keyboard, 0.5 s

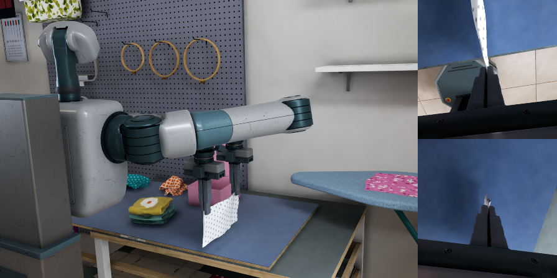R 79 494 1460, 0 100 0, 86 0 -51, 2. L -31 493 1275, -1 100 0, 86 1 -51, 2. Base. Camera 657, -1 20 98, 100 4 0

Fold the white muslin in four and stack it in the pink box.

R> d30 f3 s21 x2 L> d30 f3 s21 x2
